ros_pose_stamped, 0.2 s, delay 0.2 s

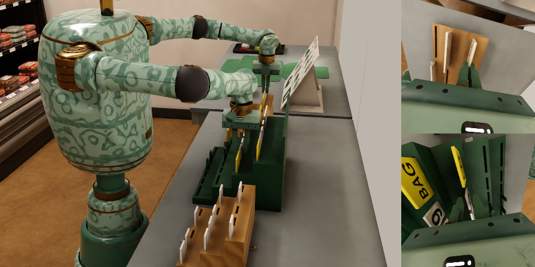R 449 -15 149, 1 0 -100, -100 0 -1, 23. L 477 570 151, -1 0 -100, 100 0 -1, 4. Base. Camera 610 -1361 778, -19 90 -39, 98 20 -1
right_pose: {position: {x: 0.4492, y: -0.0151, z: 0.1490}, orientation: {x: -0.707, y: 0.707, z: -0.002, w: 0.002}}
right_gripper: {position: 0.0225}
left_pose: {position: {x: 0.4773, y: 0.5701, z: 0.1512}, orientation: {x: -0.707, y: -0.707, z: 0.001, w: 0.003}}
left_gripper: {position: 0.0039}
base: {forward: 0.0000, left: 0.0000, turn_left: 0.000}

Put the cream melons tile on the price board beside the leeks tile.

right_pose: {position: {x: 0.4486, y: -0.0175, z: 0.1681}, orientation: {x: -0.708, y: 0.706, z: -0.002, w: 0.001}}
right_gripper: {position: 0.0239}
left_pose: {position: {x: 0.4772, y: 0.5696, z: 0.1858}, orientation: {x: -0.708, y: -0.707, z: 0.001, w: 0.002}}
left_gripper: {position: 0.0000}
